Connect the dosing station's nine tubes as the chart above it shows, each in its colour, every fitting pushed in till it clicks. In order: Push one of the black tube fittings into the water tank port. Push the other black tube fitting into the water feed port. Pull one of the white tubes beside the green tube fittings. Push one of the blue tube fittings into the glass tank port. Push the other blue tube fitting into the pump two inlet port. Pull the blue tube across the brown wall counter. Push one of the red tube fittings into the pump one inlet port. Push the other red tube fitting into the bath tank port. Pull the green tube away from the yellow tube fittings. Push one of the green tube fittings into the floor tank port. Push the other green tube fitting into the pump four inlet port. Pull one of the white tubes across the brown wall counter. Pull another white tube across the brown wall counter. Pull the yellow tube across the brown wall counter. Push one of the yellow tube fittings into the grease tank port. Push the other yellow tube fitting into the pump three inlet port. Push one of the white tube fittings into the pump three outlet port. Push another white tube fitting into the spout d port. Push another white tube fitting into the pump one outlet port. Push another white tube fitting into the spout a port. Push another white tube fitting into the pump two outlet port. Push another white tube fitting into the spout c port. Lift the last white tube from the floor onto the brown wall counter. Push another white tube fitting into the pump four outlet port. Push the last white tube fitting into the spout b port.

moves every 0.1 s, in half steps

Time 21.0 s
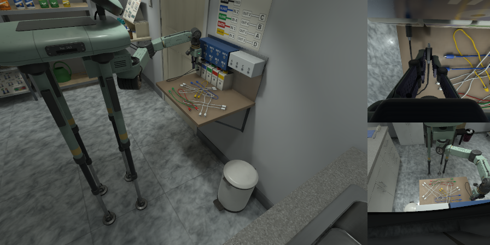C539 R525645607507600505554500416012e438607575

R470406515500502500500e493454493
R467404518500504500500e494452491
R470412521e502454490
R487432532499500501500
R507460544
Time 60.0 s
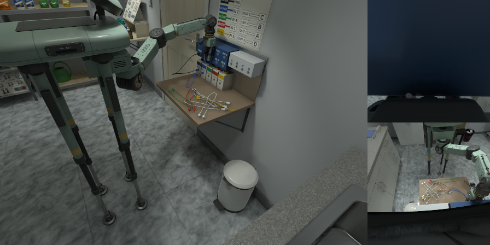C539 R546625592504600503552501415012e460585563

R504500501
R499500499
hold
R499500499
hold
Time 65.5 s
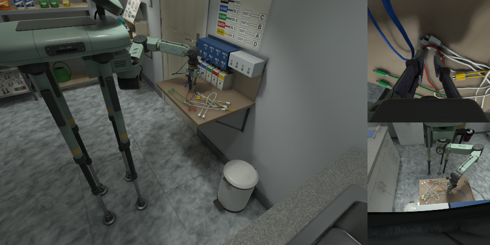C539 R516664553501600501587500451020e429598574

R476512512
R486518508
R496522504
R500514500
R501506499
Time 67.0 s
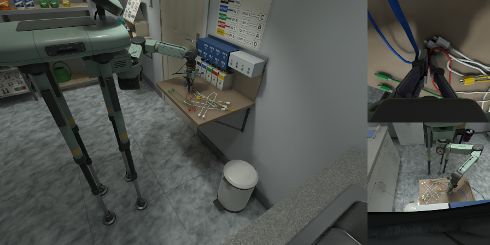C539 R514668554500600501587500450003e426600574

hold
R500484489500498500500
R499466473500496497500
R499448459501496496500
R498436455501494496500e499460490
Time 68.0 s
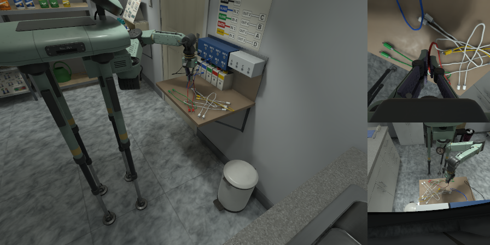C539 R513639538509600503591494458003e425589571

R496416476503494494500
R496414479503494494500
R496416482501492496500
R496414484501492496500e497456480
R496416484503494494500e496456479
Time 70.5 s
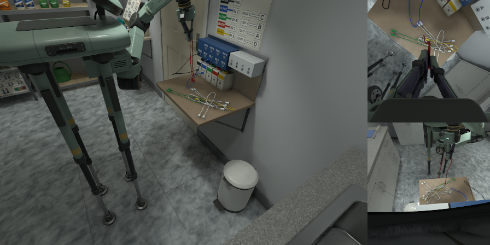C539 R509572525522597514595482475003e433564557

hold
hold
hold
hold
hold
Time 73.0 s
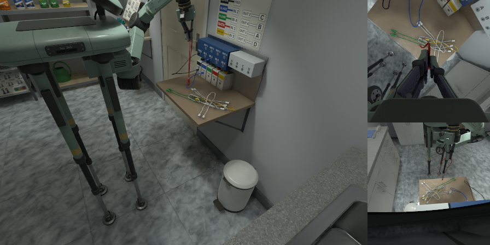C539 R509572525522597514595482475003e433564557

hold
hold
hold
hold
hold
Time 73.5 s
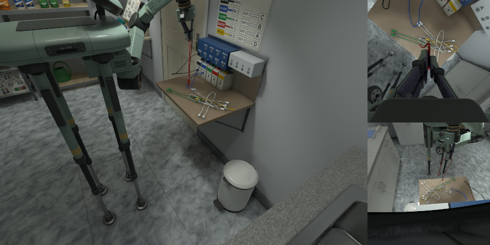C539 R509572525522597514595482475003e433564557

hold
hold
R503500503500498500500
R507500507500496500500
R515502513499492499500
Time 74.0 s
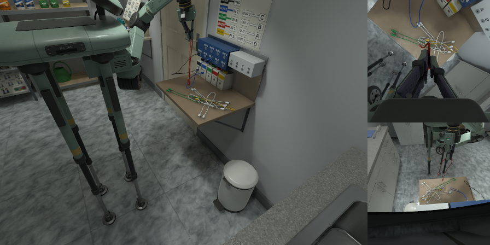C539 R510572526522597514596482477003e433564557

R521504519496488499500
R528506529494482497500
R535506536496478496500
R545508543494474494500
R553510549494470494500
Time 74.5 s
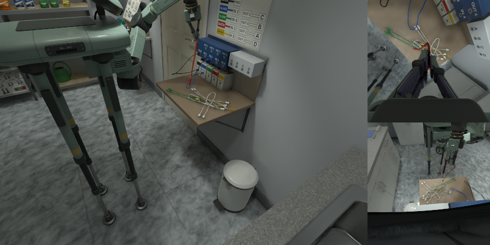C539 R520574535522597513598478497003e436564557

R563512559493464493500
R569514564492462491500
R573518572492460491500
R573524572494462491500
R567530566494466491500e552534511
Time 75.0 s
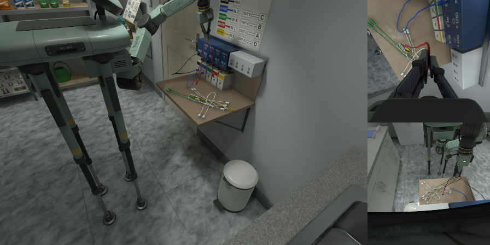C539 R538578552522597514592474531003e447566556

R557538556496470493500e546542516
R545546546496474493500
R528550531497480494500
R510554519497484497500
R494560508496490501500
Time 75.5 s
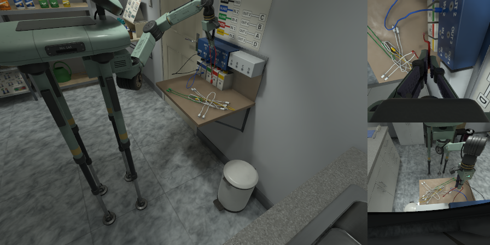C539 R546591561523596514583473549003e453575560

R477562494496494504500e471526522
R462566481497498506500e460526525
R447570468496500507500e450530526
R437570461493500507500e446530525
R427572457494500508500e438522519
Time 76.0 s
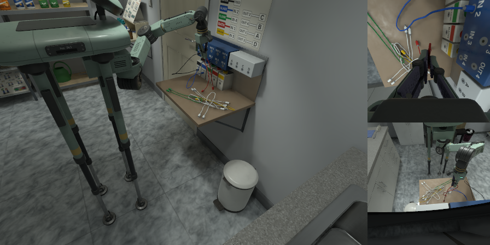C539 R534609555518598512583478551003e442582567

R424570454494500508500e436516515
R424572454493500510500e442522515
R428574455493500510500e447530515
R433578460493500510500e455534514
R433582460493500510500
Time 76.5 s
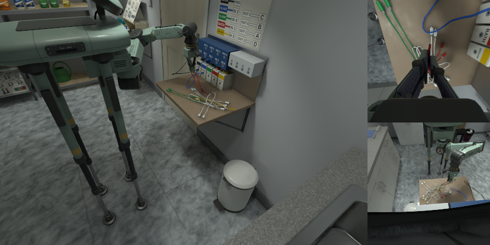C539 R515629544511599507584487552003e427588571

R438586462494500508500
R444586465494500508500
R449584468494500508500
R455584471494500508500e474532505
R462576475496502507500
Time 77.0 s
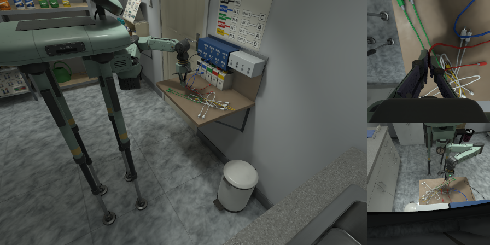C539 R501651535504600503585495552003e419599573

R468566481497500506500
R473558484497500506500
R479550487
R485540490497500503500
R487530493
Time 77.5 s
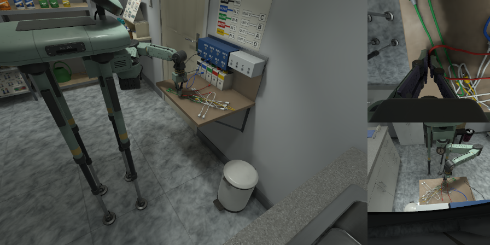C539 R495665532501600501585499552003e416606574

R493518496499500501500
R497512497
R499506499
hold
hold
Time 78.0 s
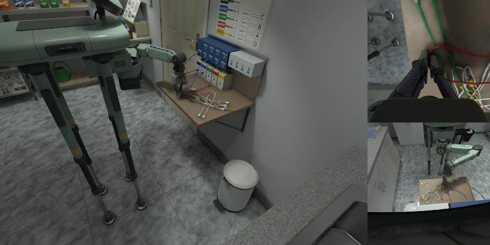C539 R494667531500600501585499552003e415607575

hold
R500500500500500500517
hold
hold
hold
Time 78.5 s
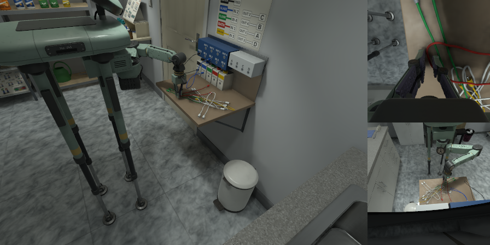C539 R494667531500600501585499552018e415607575

hold
hold
hold
hold
hold
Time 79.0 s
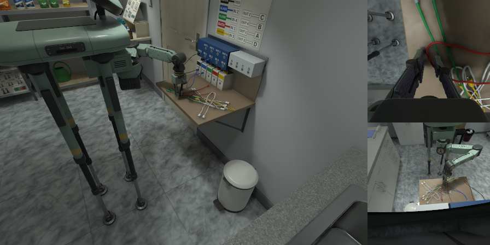C539 R494667531500600501585499552020e415607575

R500480500
R503458503500502500528
R513440510500510500500
R525434520501520501500
R545430534501532501500e537468498
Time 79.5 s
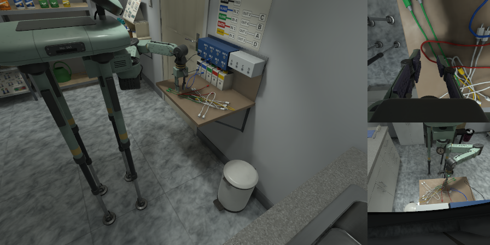C539 R498654534500600501590499544038e417603574

R562430549501540501500
R571434556501546501500
R574438559503546503500e558464494
R573442557504546501500e554448487
R576440560504546499500e557458487
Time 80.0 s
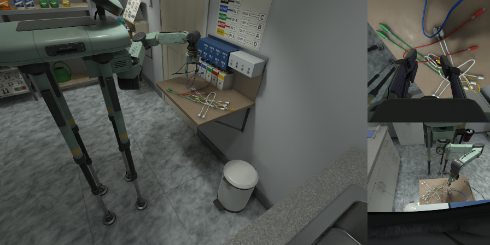C539 R517637548499600502600501504048e431594573

R576442560504548499500e562478489
R577446562504546499500e567486488
R578452560504546499500e568492487
R583462565504546499500e572494483
R578492563504546499500e569506485
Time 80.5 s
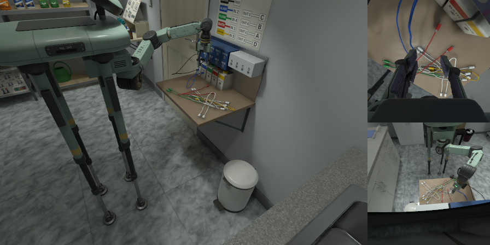C539 R537625564501600504593501463048e449590569

R571524559503546497500e555520491
R549566539504546496500e527540505
R524598519506544497500e500552514
R507610507504538499500e487556518
R501604504503530497500
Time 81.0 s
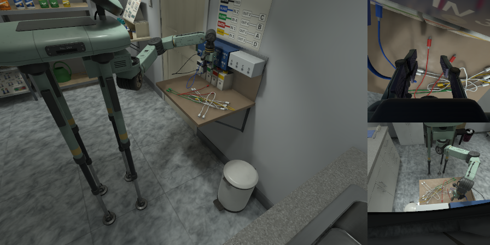C539 R546645571504600505573501431048e455600570

R500582503501516499500
R501556501
R503528500
hold
R500500500
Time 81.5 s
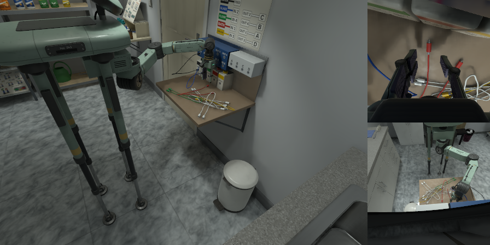C539 R546655571504600506570501428048e454607571

hold
R500502500499502499476
R499512499500504497500
R497524500501504499500
R497534500501506499500
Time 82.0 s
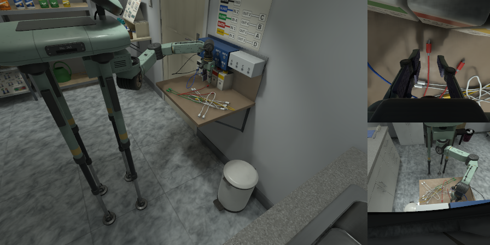C539 R546658571506600506568500427031e453609572

R497538500501506499500e490514504
R499540501500504500500
R500538503
R501538501
R501534501
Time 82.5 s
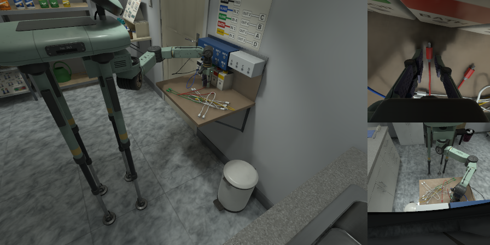C539 R546668572506600506566500425024e452614573

R501518501
R500506500
hold
hold
R500504500500500500476
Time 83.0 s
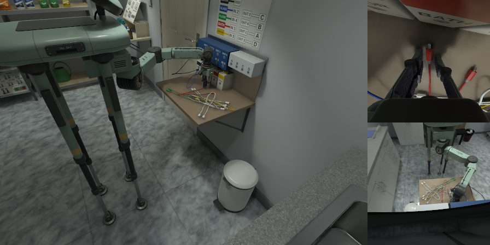C539 R546669572506600506566500425024e452615573

hold
hold
hold
hold
hold
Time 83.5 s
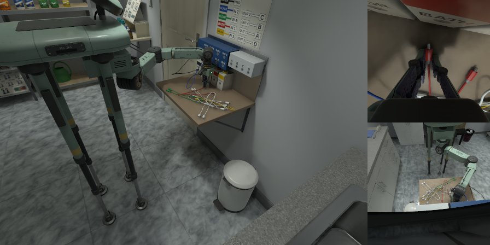C539 R546669572506600506566501425013e452615573

hold
hold
hold
hold
R499484496
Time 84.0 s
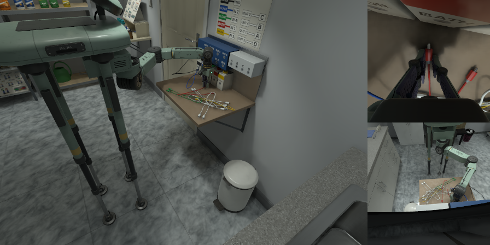C539 R546669572506600506566501425012e452615573

R493462493
R489434491e489462500
R489414491500502500500e492450497
R493398496500506500500e502444493
R496398499499508501500e507450490
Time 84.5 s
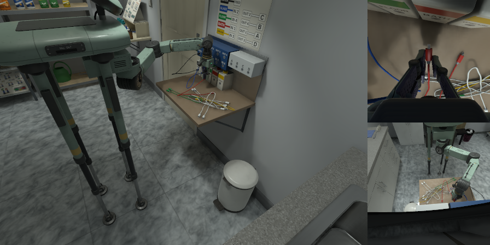C539 R544649570507600506564500423012e451606572

R500394500499508501500e513450487
R497394503499508501500e513446485
R488400517500508500500
R476410535500510500500
R458436557501508501500
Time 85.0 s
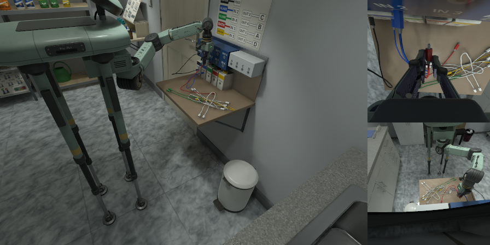C539 R540624575507600505558500418012e451594569

R447460574500508503500e465484504
R441482583499508501500e457494508
R444494586500508500500e460500508
R469510586e486510505
R496520582e517508500
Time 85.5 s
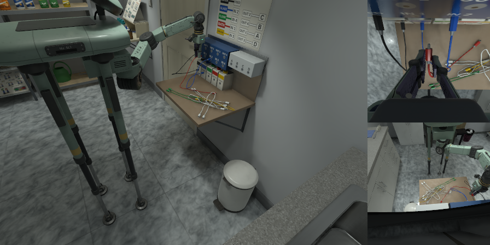C539 R528621597506600503553500415012e443593571

R518524561501498501500
R522520537
R515510516
hold
R503500500
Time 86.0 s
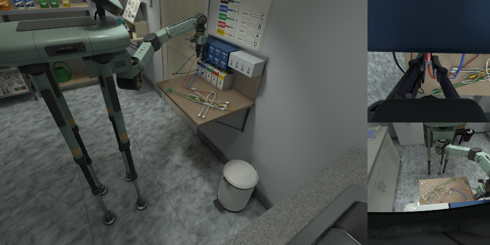C539 R532625604506600504554500416012e449594570

hold
hold
hold
R507500504
R514502509
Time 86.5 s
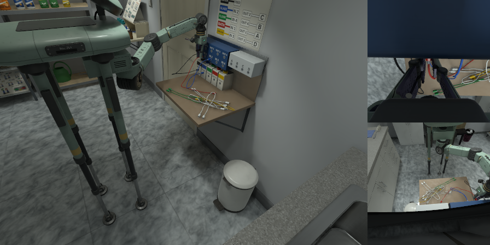C539 R533625604506600504554500416012e450594570

R517502509
R515500507
R514500509
R514500509
R517500509
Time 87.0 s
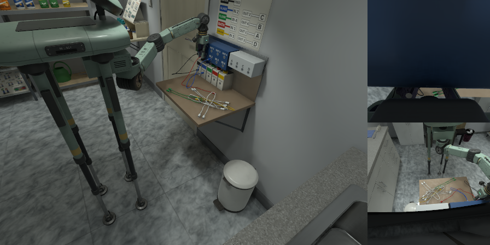C539 R536625606505600504554500416012e455594568

R518500510
R517500509
hold
hold
R506500503
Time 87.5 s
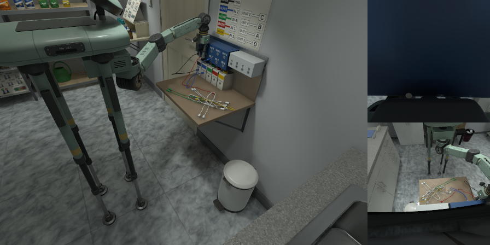C539 R537625607504600503554501416012e458594567

R500500500
R499500499
hold
hold
R501500499500500500514
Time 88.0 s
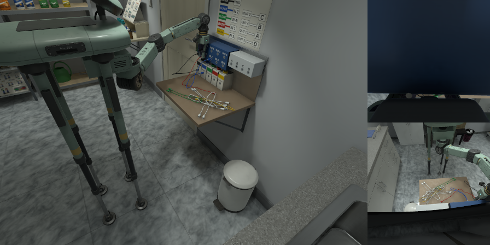C539 R537625607506600504554501416012e456594568

R503500500500500500511
hold
hold
hold
R493482496
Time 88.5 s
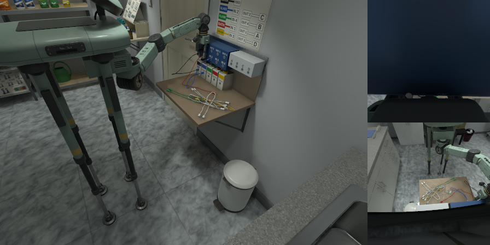C539 R537625607506600504554501416024e457594568

R490466490500502500524
R492458472500508500500e484476496
R501468452501516499500e480480500
R512484427503532497500e477492505
R522496408504546496500e480504508
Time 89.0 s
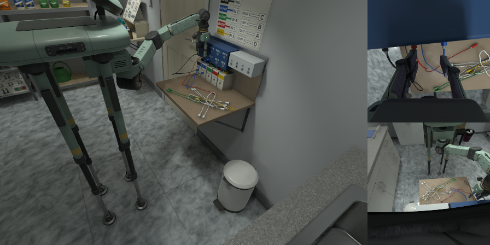C539 R537617594508600505539502408048e453590568

R528508400506554494500e486510508
R527516401506554494500e491518508
R527532404504556496500e497526508
R528548408503556494500e498534510
R524564421502556493500
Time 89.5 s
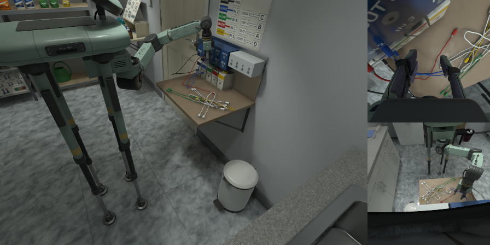C539 R544625569516599505491506401048e450595570

R521576427502556493500
R518582432500556492500
R518582435499554493500e501560510
R519582445500542494500e506552506
R519580454499530496500e508550503
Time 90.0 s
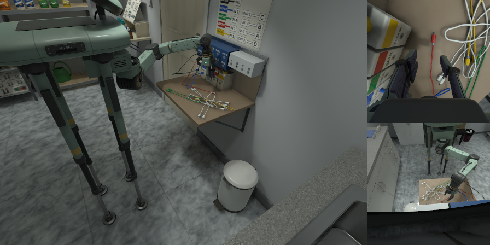C539 R549646553522597497449509415048e450610573

R514566472499516499500e504536501
R510548487499506499500
R506524497
hold
hold
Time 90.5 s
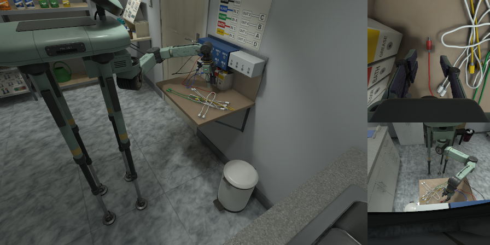C539 R551655550523597496445509417048e451616573

hold
R503512500500500500476
R504524499
R509534497499500499500
R509534497
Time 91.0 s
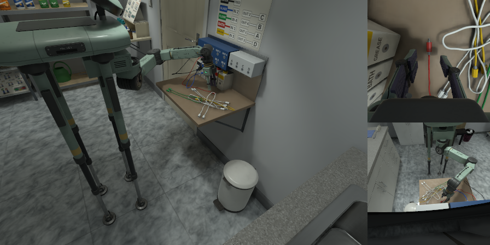C539 R552660550523597495445509417048e452618573

R509538497
R509540497
R510538499
R507530499e501512499
R503518500e500500500
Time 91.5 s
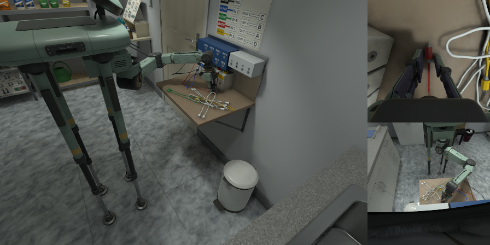C539 R554669549523597495445509417024e453624572

Re496498501
hold
hold
R500502500500500500476
hold
